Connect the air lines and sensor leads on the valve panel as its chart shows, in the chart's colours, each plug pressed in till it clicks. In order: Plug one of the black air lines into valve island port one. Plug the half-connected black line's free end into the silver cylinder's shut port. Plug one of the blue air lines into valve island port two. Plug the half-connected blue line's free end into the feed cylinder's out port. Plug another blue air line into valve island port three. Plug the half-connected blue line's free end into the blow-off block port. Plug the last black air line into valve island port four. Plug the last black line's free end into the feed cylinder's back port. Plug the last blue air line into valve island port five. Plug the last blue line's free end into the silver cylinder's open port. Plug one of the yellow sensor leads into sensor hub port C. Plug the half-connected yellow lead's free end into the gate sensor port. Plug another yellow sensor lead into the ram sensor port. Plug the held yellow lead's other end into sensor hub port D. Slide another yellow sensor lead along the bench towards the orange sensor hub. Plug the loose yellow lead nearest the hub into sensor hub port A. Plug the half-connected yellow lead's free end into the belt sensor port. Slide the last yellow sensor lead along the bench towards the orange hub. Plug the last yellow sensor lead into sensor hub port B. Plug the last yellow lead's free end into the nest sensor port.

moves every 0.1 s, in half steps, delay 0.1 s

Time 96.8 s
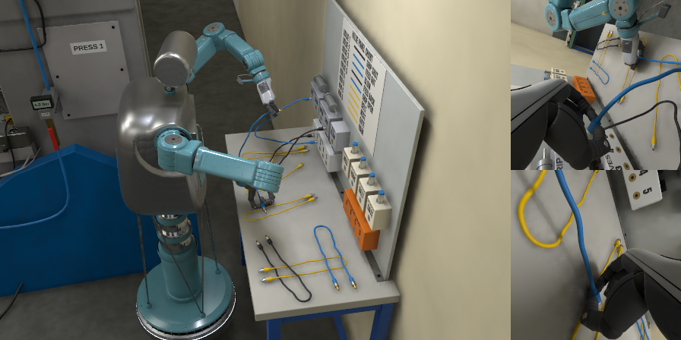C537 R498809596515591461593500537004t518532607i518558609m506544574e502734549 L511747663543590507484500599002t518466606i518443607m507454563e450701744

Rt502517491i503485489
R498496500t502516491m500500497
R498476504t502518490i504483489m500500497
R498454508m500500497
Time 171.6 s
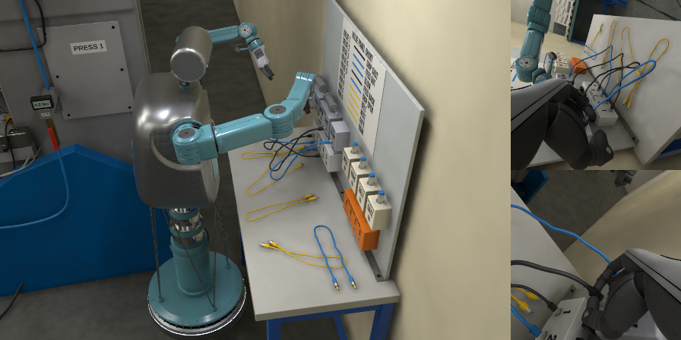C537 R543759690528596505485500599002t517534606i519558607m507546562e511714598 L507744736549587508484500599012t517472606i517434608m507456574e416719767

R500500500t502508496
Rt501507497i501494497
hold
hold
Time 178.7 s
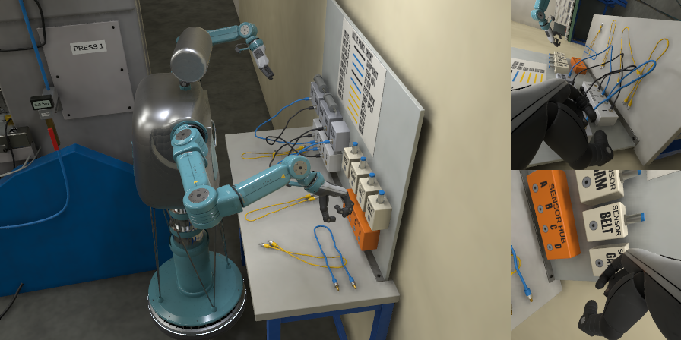C537 R555752515523584450591500542012t517528607i517566607m506543574e458721499 L507744736549587508484500599012t517472606i517434608m507456574e416719767

R503602470494520498500
R500610490494514498500
R500612498496512498500
R500614500498512498500
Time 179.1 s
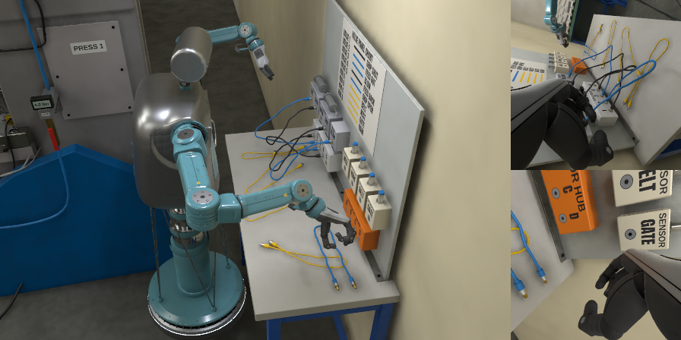C537 R556772506516581444596500529012t517528607i517566607m506543574e458722499 L507744736549587508484500599012t517472606i517434608m507456574e416719767

R500614502498510498500e542506512
R498604502498506500500e544506514
R500588502e538504513
R500556500
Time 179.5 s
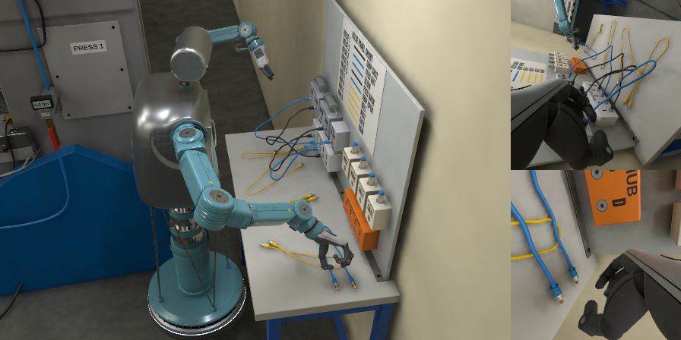C537 R556795506513580441598500522012t517528607i517566607m506543574e466724502 L507744736549587508484500599012t517472606i517434608m507456574e416719767

R500522500
R498504500
hold
hold
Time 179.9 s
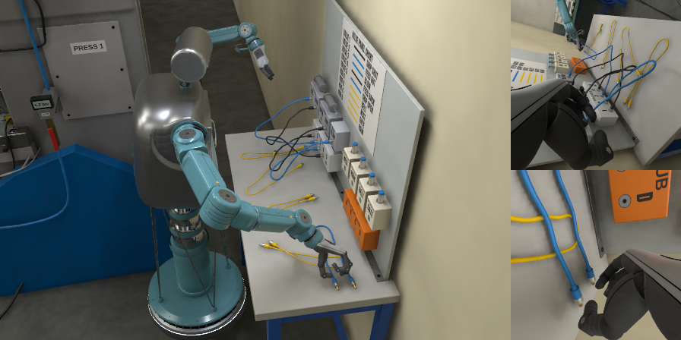C537 R555802506513580441598500522012t517528607i517566607m506543574e469725503 L507744736549587508484500599012t517472606i517434608m507456574e416719767

R500518500502502500500
R500536500504502500500
R500542500
R500536500502500500500
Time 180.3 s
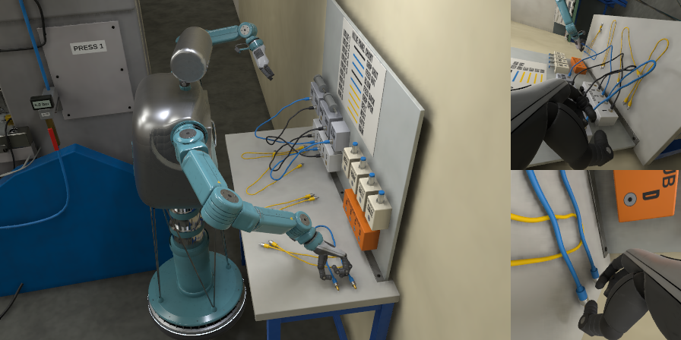C537 R555806506512581442598500521012t517528607i517566607m506543574e471725504 L507744736549587508484500599012t517472606i517434608m507456574e416719767

R500520502502500500500
R500508500
hold
Rt501503500i500498501
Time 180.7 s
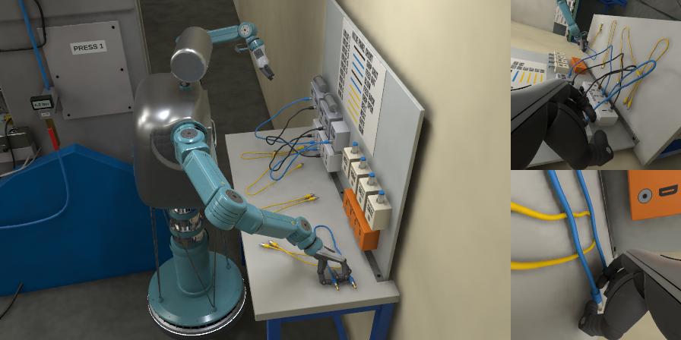C537 R556810506512582443598500521012t517528606i517566607m506543574e473727505 L507744736549587508484500599012t517472606i517434608m507456574e416719767

Rt501505500i501496501
Ri501495500
Ri500495500
Rt500502500i500495500
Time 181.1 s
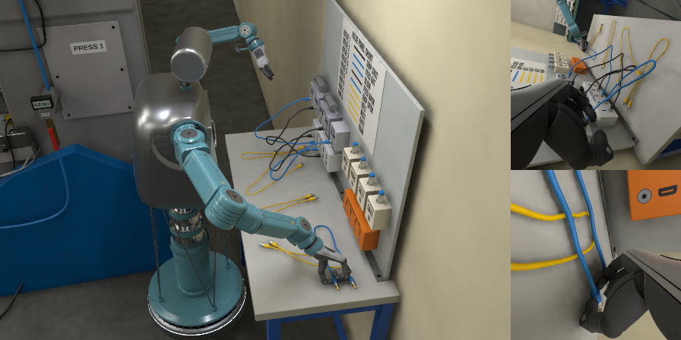C537 R556810507512582443598500521007t518531606i518563608m506543574e473726505 L507744736549587508484500599012t517472606i517434608m507456574e416719767

Ri500495500
Rt500498500i500499500
Rt501504497i501495497m500500499
Rt501512493i502489493m500500497
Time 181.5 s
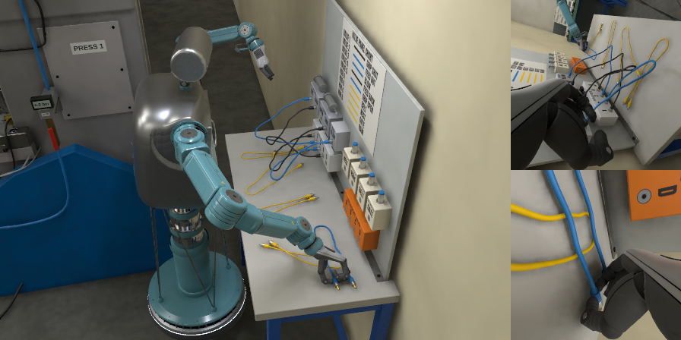C537 R556810507512582444598500521004t517532607i518559608m506543574e473726505 L507744736549587508484500599012t517472606i517434608m507456574e416719767

Rt502517491i503485491
R498496500t501512495i502489494m500500497
R498478504t501508497i502491496m500500497
R500454506t501507497i502492496m500500497
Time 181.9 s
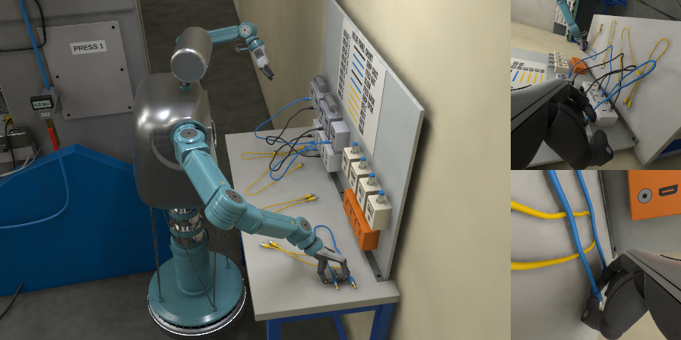C537 R555810507512582443598500521002t518534605i518558607m507543571e473726505 L507744736549587508484500599012t517472606i517434608m507456574e416719767

R500442510t500505497i501494496m500500497
R498444510m500500497
R498464506m500500497
hold
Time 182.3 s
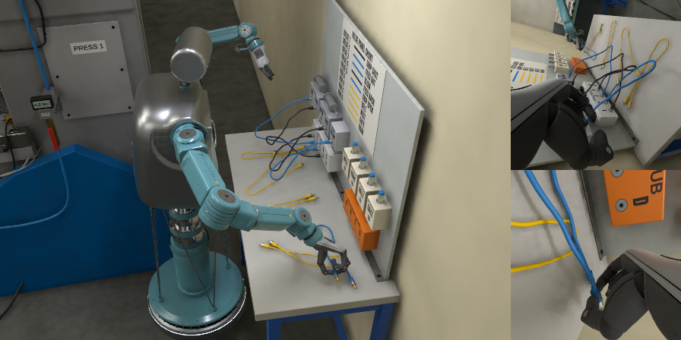C537 R555801508512582443598500521002t518534605i518558607m507544567e468724502 L507744736549587508484500599012t517472606i517434608m507456574e416719767

Rt500504498m500501498
hold
hold
hold
R502466500500496500500 L509500470
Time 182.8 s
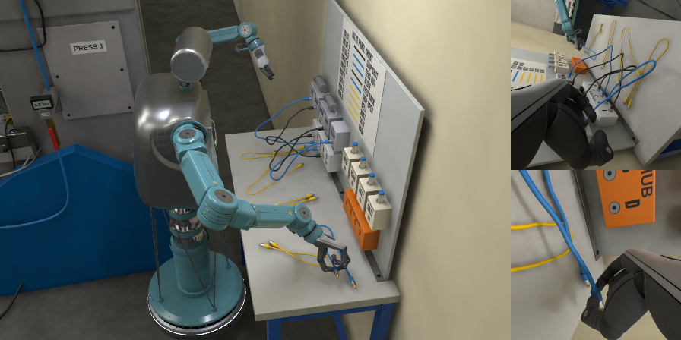C537 R555798508512582443598500521002t518534605i518559607m507544564e468724502 L507744736549587508484500599012t517472606i517434608m507456574e416719767

R502432500502490500500 L518502439
R500406500502486500500 L525502415500500502500
R500396500502484502500 L530502403
R500388500500484502500t500505497i501493496m500501499 L532504399498500502500
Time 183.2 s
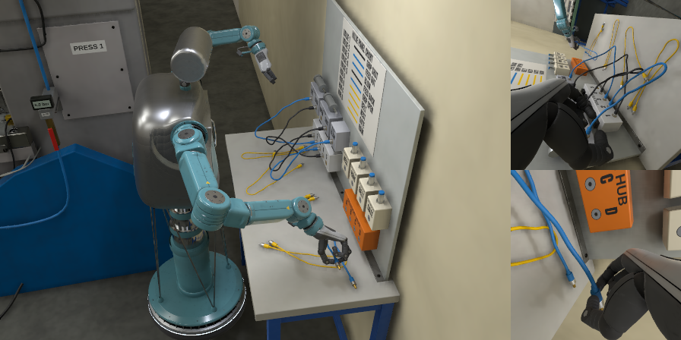C537 R555787508515582445596500526002t518534605i518559607m507545564e462723500 L510744725549587508484499599012t517472606i517434608m507456574e422719767

R500388498500484500500t501507497i502491495 L532504397498500502500e574484493
R500388500502484500500t501509496i502489494 L530502397e581478487
R500388502502484502500t501510495i503488493 L530500399500500502500
R500390504502480502500t501512494i503487492 L527502411
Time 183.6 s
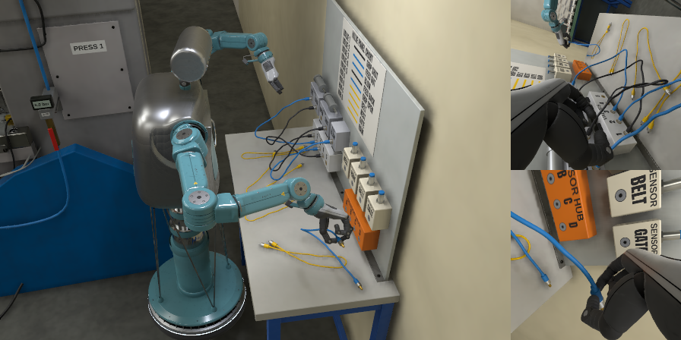C537 R555763509522582448593499537002t518535605i518558607m507545563e456722499 L517745704547588508484500599012t517472606i517434608m507456574e437715766

R502388510502476500500t501514493i501486491 L523502427
R497388514502470502500 L512502456
R495390520502466502500t503516492i503483490
R497390526502462502500 L500500498
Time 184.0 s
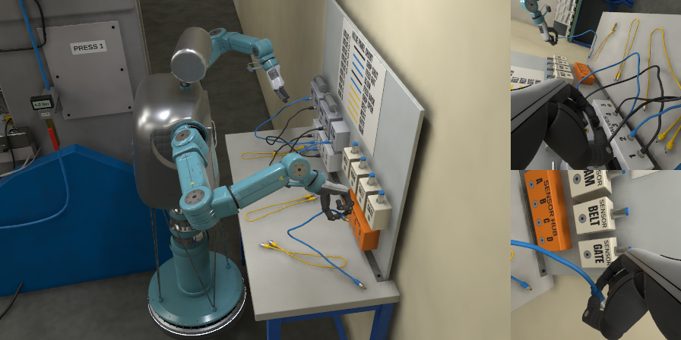C537 R555740511529583453585500553001t517535605i518557607m507545563e457720499 L521745689546588508484499599012t517472606i517434608m507456574e451713761

R497392530502460502500
R495394532502456504500
R495394532502456504500e543450522
R495394532502456504500
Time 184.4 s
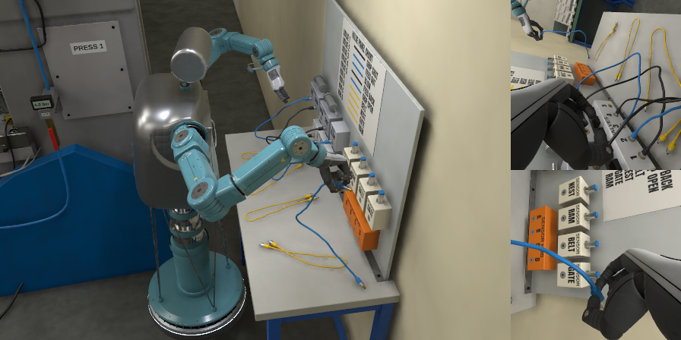C537 R555718517540585465566500575001t517535605i519557607m507545563e464714501 L521745688547588508484500599012t517472606i517434608m507456574e451713761

R495392534502456502500
R495396536502456504500
R495398540502458504500
R492410556502462504500
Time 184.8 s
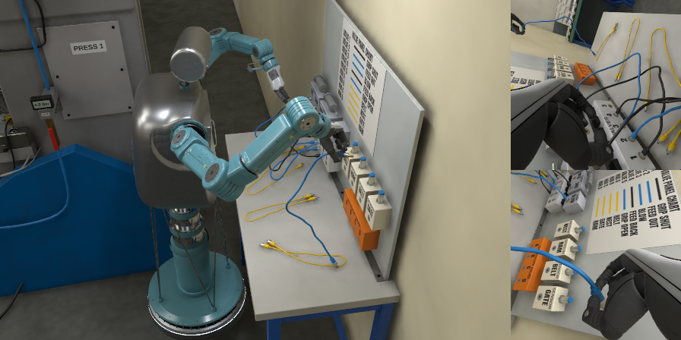C537 R554695524547586480539500592001t517535605i519557607m507545563e475701508 L521745688547588508484500599012t517472606i517434608m507456574e451713761

R487424572500466502500e532436553
R481450587500474502500e519458535
R478472599500482502500e509482518
R476490605500486502500e508496508
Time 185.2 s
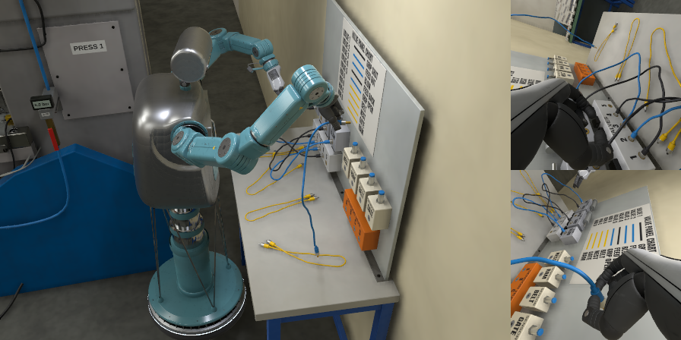C537 R551680539549587493514500599001t517535605i519557607m507545563e482689519 L521746688546588508484500599012t517472606i517434608m507456574e451713761

R476498607500490502500e508500506 L500500500
R476502609502492502500e510500508
R478504609502492500500e512496512
R476504609502492500500e517492519
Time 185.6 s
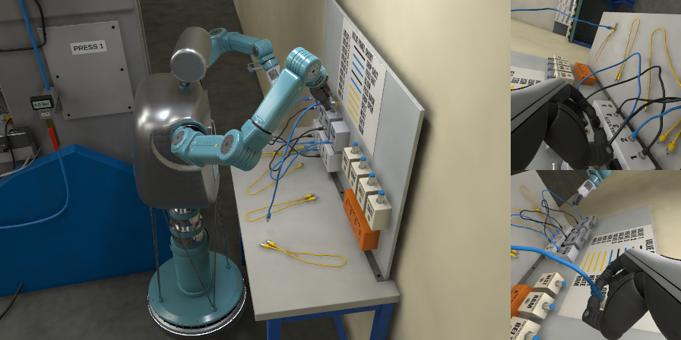C537 R546678562548587496506501600001t517535605i519557607m507545563e484688520 L521745688547588508484500599012t517472606i517434608m507456574e451713761

R476502609502492502500e517486525
R476502607502492502500e517482529
R476502607500492500500t503516493i503483489
R476502609500490500500t503514494i503485490
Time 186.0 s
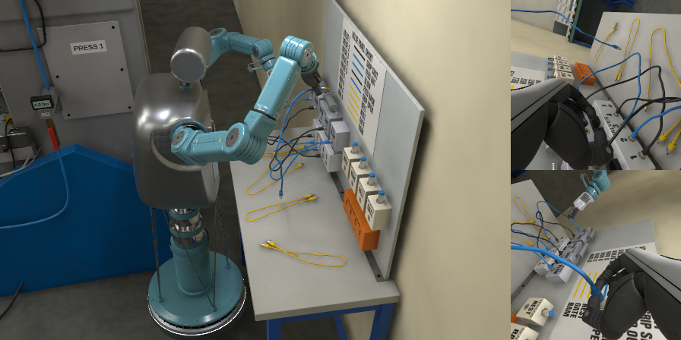C537 R541679584548588499501500600001t517535605i519557608m507545563e487686525 L521745688547588508484500599012t517472606i517434608m507456574e451713761

R476502609502490502500t503512495i503486491
R476502609502492502500t503511496i503488492m500500499e520476549
R476504607502492500500t503512495i503487492e518474553
R476502607500492500500t502514493i503486490e518476559
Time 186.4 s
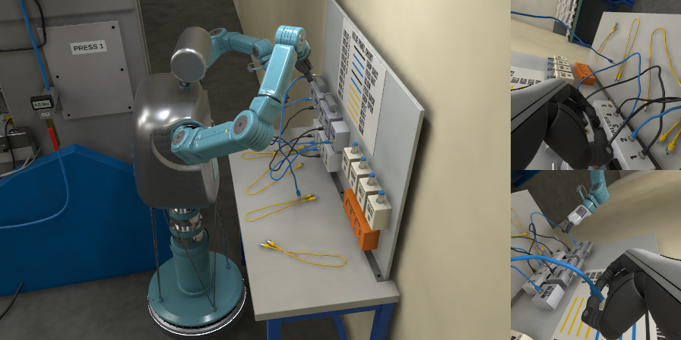C537 R537679607547588502495500600002t518534606i518557607m507546563e492681535 L521745688546588508484500599012t517472606i517434608m507456574e451713761

R476502607500490500500t502514494i503486491e518476567
R476502609502490502500t502514493e515476571
R476502607502492502500t502516492i503484489e513480573
R478502597502494500500t502517491m500500501e509482568
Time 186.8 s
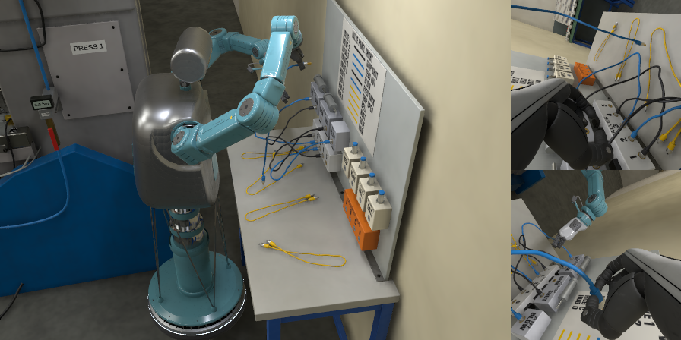C537 R532680630547588505488500599002t519534606i519557607m507545562e496676548 L521746688546588508484500599012t517472606i517434608m507456574e451713761

R483502581500494500500e506486560
R490500548
Rt502515493
Rt501510496i502488493m500500499
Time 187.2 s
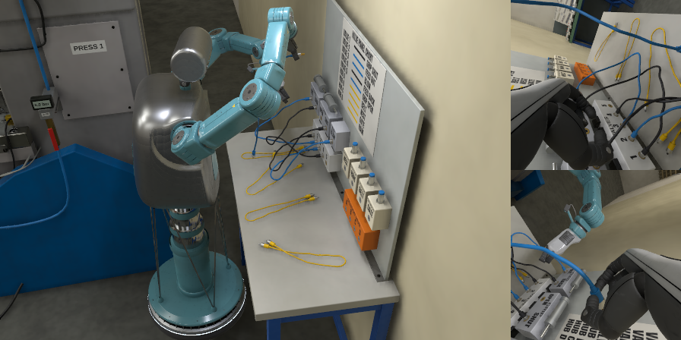C537 R528680647546589507485501599002t519535606i519557607m507545563e497673561 L521745688547588508484500599012t517472606i517434608m507456574e451713761

Rt501506498i502492495
R500500500
Ri497491494 B500498500
Ri499492495 B499491500
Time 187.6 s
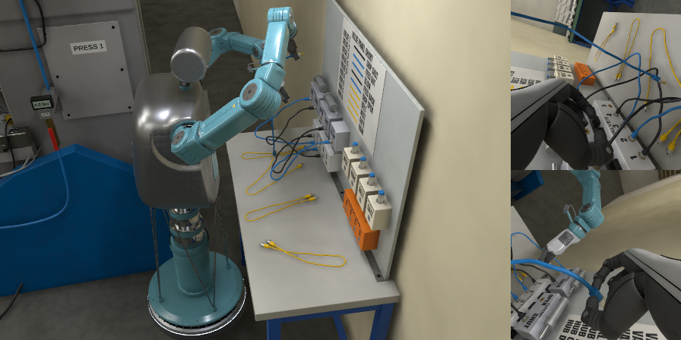C537 R528680647546588507485500599003t518534607i521557607m507545562e497673561 L521745688547588508484500599012t517472606i517434608m507456574e451713761

B497481500
B495470500
B493460500
Rt501509496m500500501 B492452500
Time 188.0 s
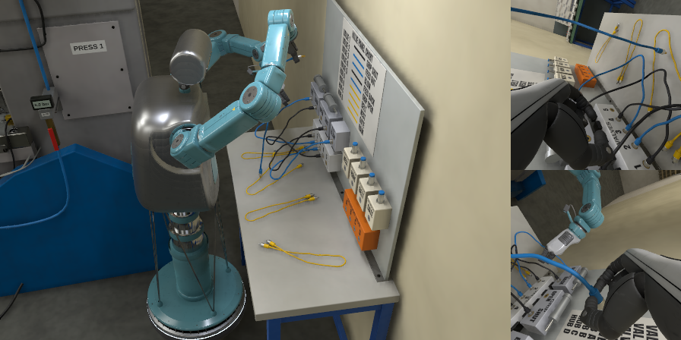C537 R528680640546588507485500599003t519533607i519557607m507545562e497673553 L521746681547588507484500599012t517472606i517434608m507456574e451713753

B491445499
B491439499
B490436500
B489435500
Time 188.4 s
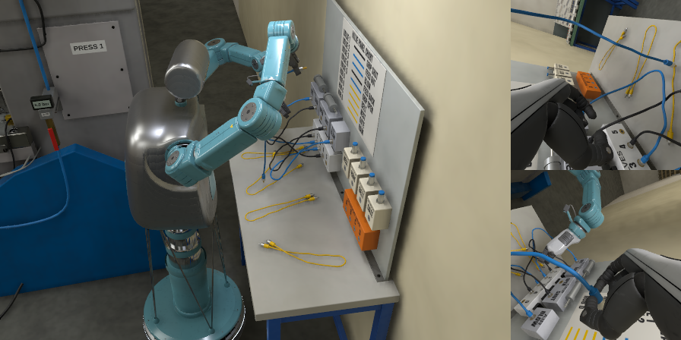C537 R528680616546588507485500599003t519533607i519557607m507545563e497673529 L521746657547588507484500599012t517472606i517434608m507456574e451713730

B489436499
B490438499
B491442500
B492449500
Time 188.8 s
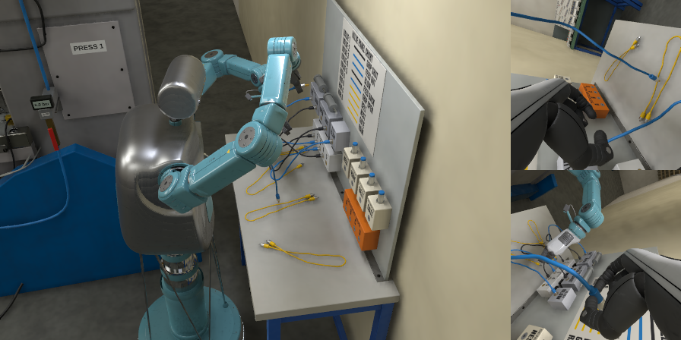C537 R528680586546588507485500599003t519533607i519557607m507545563e497673501 L521745628547588508484500599012t517472606i517434608m507456574e451713701

B493457500
B495466500
B496476500
Rt500509495i501493496 B498487500
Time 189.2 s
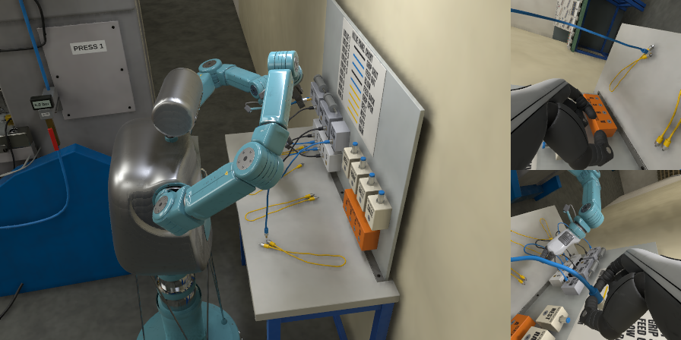C537 R528680566546588507485500599003t519533607i519557607m507545563e497673481 L521745608547588508484500599012t517472606i517434608m507456574e451713681

hold
hold
hold
hold
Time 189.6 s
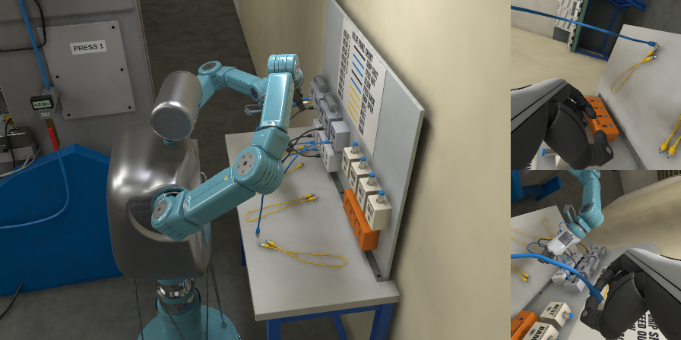C537 R528680563546588507485500599003t519533607i519557607m507545563e497673477 L521745605547588508484500599012t517472606i517434608m507456574e451713678

hold
hold
hold
hold
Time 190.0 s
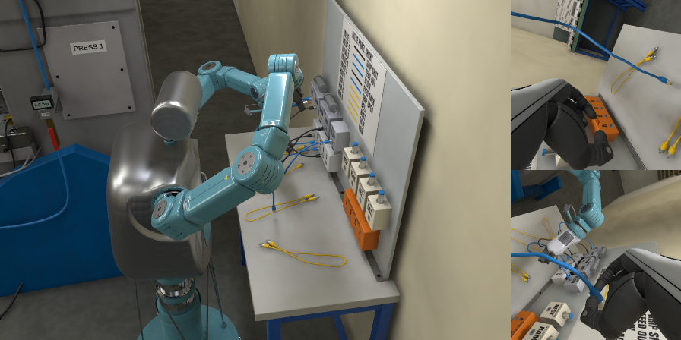C537 R528680563546588507485500599003t519534607i519557607m507545563e497673478 L521745605547588508484500599012t517472606i517434608m507456574e451713678

hold
R532496503500500502500
R566494508
R592500513500500504500
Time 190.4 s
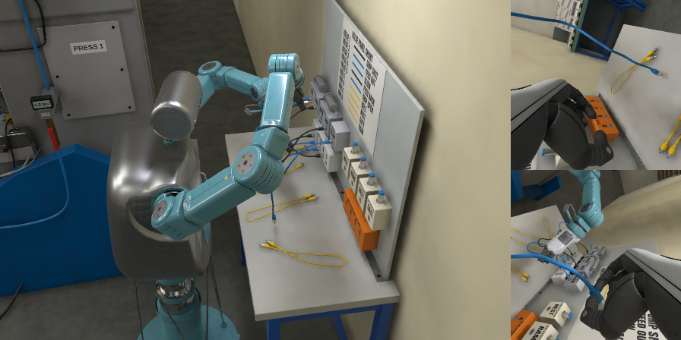C537 R530680563546589507485500599003t519534607i519557607m507545563e497673479 L521745605547588508484500599012t517472606i517434608m507456574e451713678

R598508514500500504500t500510495i502491495
R578528511t500512494i502489494
R550548508t501514493i503488493e516520511
R526562503500500500500t502516492i503486492
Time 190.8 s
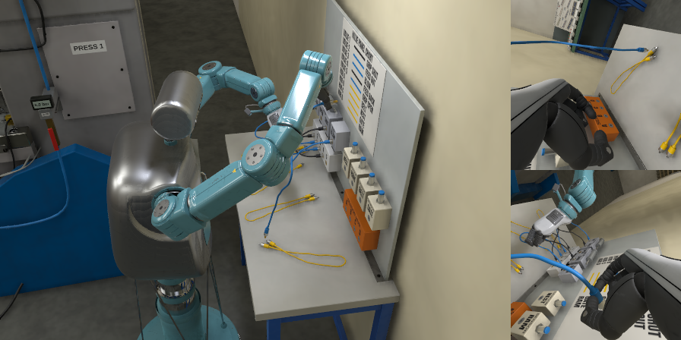C537 R548682566543590507485500599003t518534606i519557607m507545563e501677490 L521745605547588508484500599012t517472606i517434608m507456574e451713678

R512568498t502517490i504485490
R504570496t501516491i503485491
R502570490t501512494i502489494m500500499
R505572470t500507496i501492496
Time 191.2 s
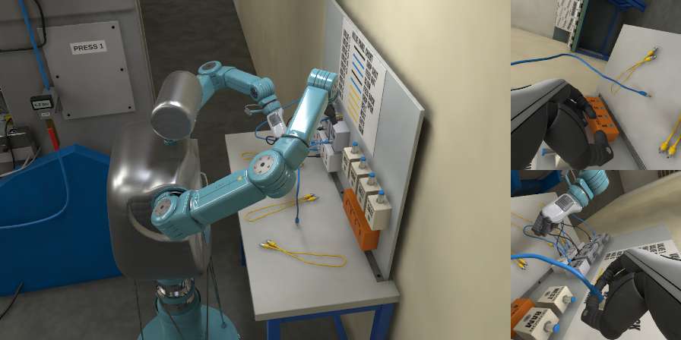C537 R552696566543590507485500599002t518535606i519557607m507545563e505683485 L521745605547588508484500599012t517472606i517434608m507456574e451713678

R510572448t501508496i502491495e509538432
R513572430e501538422
R515570421t501511494i502490494
R517570417t500508496i501492496
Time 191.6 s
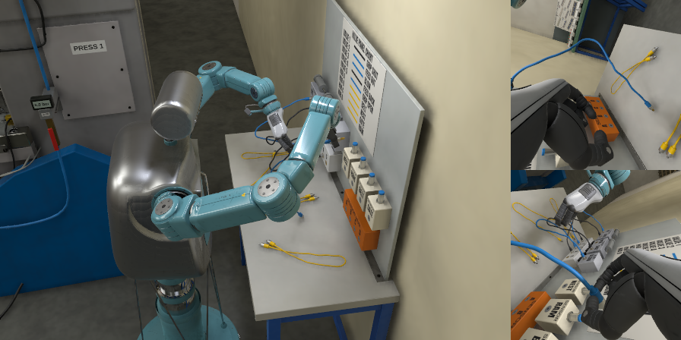C537 R553711557543590507485500599002t518534606i519557607m507545562e507691472 L521745605547588508484500599012t517472606i517434608m507456574e451713678

R517568415
R515570417t501510495i502491495m500500501
R515570417t501508496i502492496e478540435
R517570417
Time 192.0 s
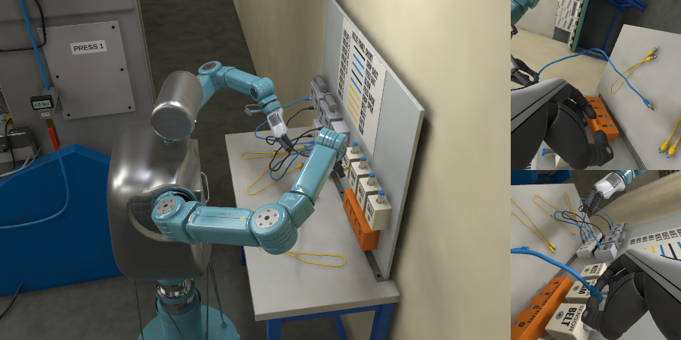C537 R557725539543590507485499599002t518534606i519557608m507545562e505702456 L521745605547588508484500599012t517472606i517434608m507456574e451713678

R517568415
R517570415
R517568417
R515568417
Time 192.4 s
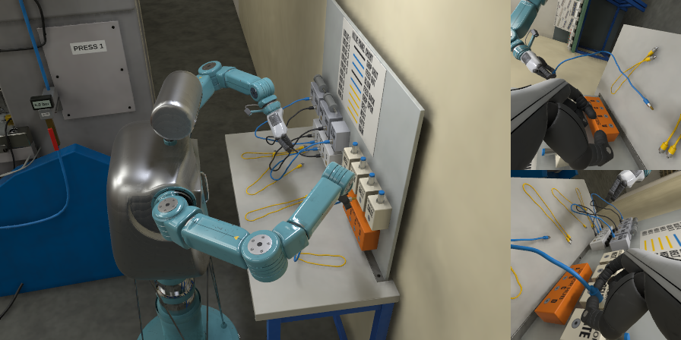C537 R560740521543590507485500599002t518534606i520557608m507545563e499711444 L521745605547588508484500599012t517472606i517434608m507456574e451713678

R515568419e467528461
R515562424
R512552438
R507530464498500500500
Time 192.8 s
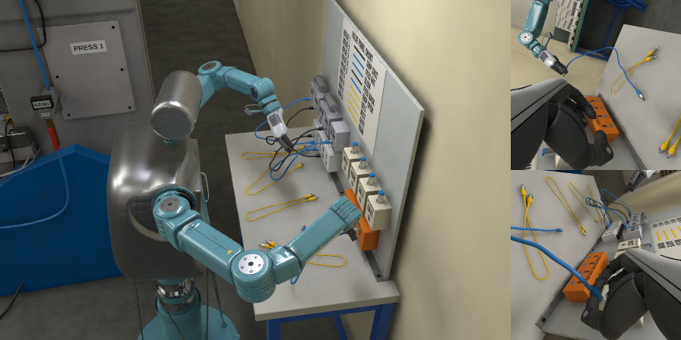C537 R563754505543590507485500599002t518534606i520557608m507545563e493717436 L521745605547588508484500599012t517472606i517434608m507456574e451713678

R505510486
hold
hold
hold
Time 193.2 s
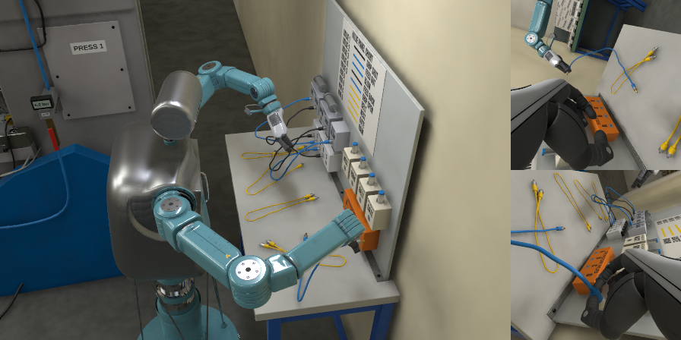C537 R564758500543590507485500599002t518534606i520557608m507545563e492719434 L521745605547588508484500599012t517472606i517434608m507456574e451713678

hold
hold
hold
hold
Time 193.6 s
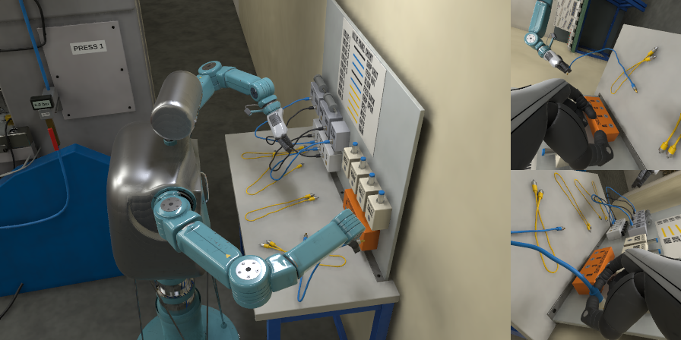C537 R564758500543590506485500599002t518534606i520557608m507545563e492719434 L521745605547588508484500599012t517472606i517434608m507456574e451713678

hold
hold
hold
hold
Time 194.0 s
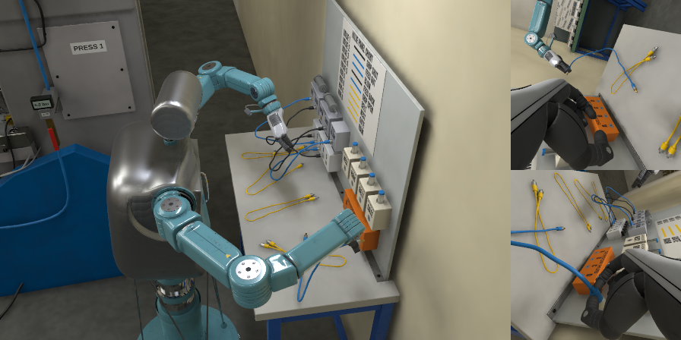C537 R564758500543590506485500599002t518534606i520557608m507545563e492719434 L521745605547588508484500599012t517472606i517434608m507456574e451713678

L509502468502486498500
L519506433502470498500
R500502498 L528508403502460496500
L532506393502454494500
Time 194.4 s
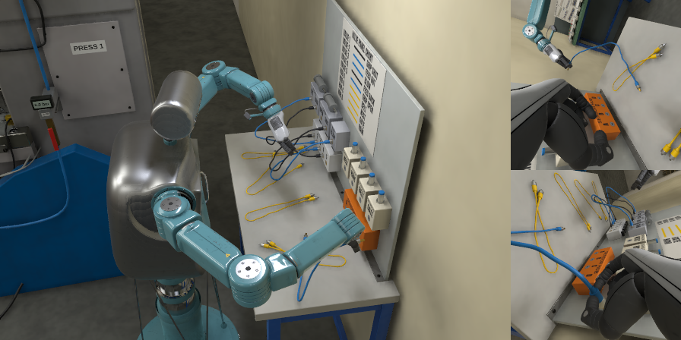C537 R564758500543590506485500599002t518534606i520557608m507545563e492719434 L523746599546588513475499597012t517472606i517434608m507456574e457711675

L532506389502452492500
L532506387502452492500e611466372
L532512387504450492500e599468356
L532522391504448492500
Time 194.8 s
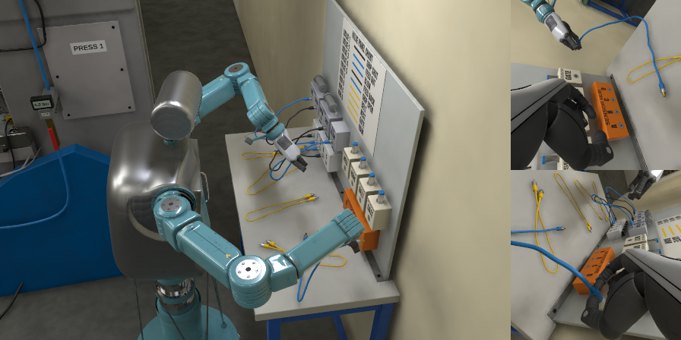C537 R564758500543590506485501599002t518534606i520557608m507545563e492719434 L529748577542586530444498583012t517472606i517434608m507456574e480704654

L528548405504446494500
L523572425504446494500
L514594452504450494500
L507606476506456494500
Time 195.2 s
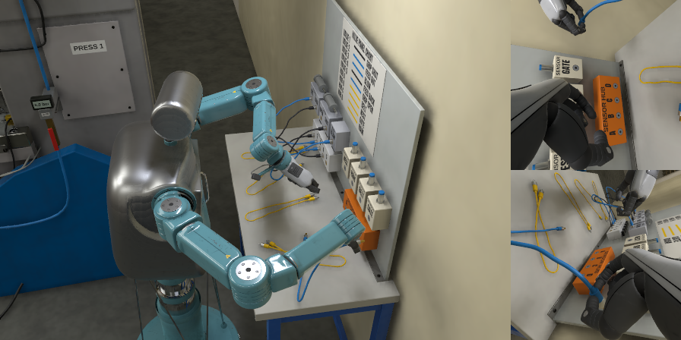C537 R564758500543590506485500599002t518534606i520557608m507545563e492719434 L535757558530583546418499557012t517472606i517434608m507456574e494705622

L502612494506460496500e512602436
L502612500504464498500e504628452
Rt502508497 L500614502504466498500e491636462
L500612500504472498500e479626463
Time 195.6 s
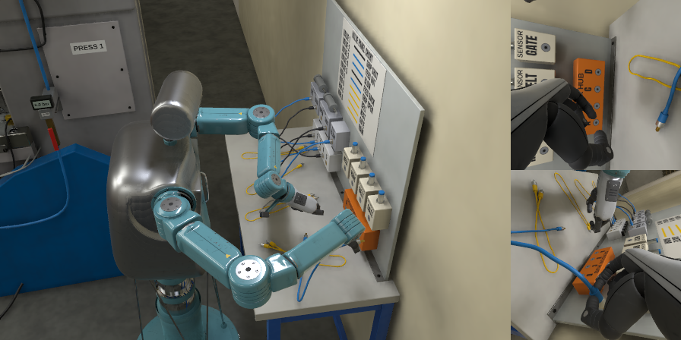C537 R564758500543590506485500599002t518534606i520557608m507545563e492719434 L535779555517581556404499530012t517472606i517434608m507456574e497725607

L498602500502482498500e473608475
L498584502e472584487
L500552502e482550497
hold
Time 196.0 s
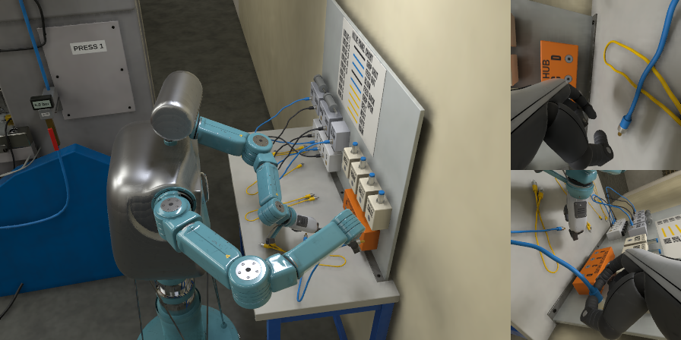C537 R564758500543590506485500599003t519534607i520557608m507545563e492719434 L535800555509580560401500515012t517472606i517434608m507456574e492747601

L500502500
hold
hold
L498520500e492520498
